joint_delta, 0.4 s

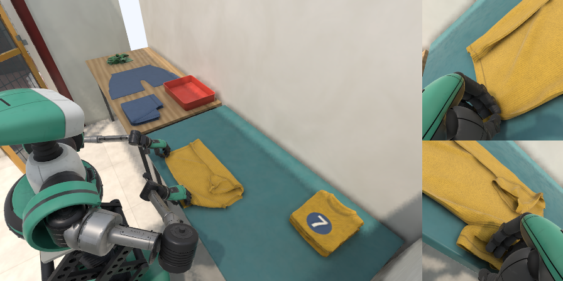R joints 87 47 -115 132 -161 78 -76, 391 -93 815, 7 0 -100, 100 -1 7, 24, tips 15 28 124, 21 67 125, 4 67 125, -12 65 122, -28 66 109. L joints 6 50 -22 126 17 -67 45, 449 221 813, 8 0 -100, -100 0 -8, 0, tips 17 -47 118, 21 -60 124, 4 -58 123, -13 -62 122, -28 -63 109. Torso joints 249. Base. Camera 200 -684 1717, 40 64 -66, 84 -55 -2

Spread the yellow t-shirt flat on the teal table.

R500500500495505494497490t500505501i500494501m500494501r500495500l500496500 L509494495489500502495500t501487495i500514496m500506499r500505500l500505500 B500500500
